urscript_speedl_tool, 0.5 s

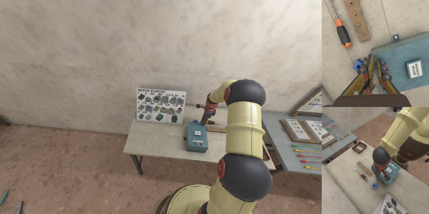R 341 849 585, 1 100 0, -38 0 -93, 8. Base. Camera 972, 0 75 66, 100 0 0

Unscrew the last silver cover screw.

speedl(in_tool([0.007, 0.012, 0.000, 0.00, 0.00, -2.17]), a=5)
rq_move(255)
set_base([0.000, 0.000, 0.000])
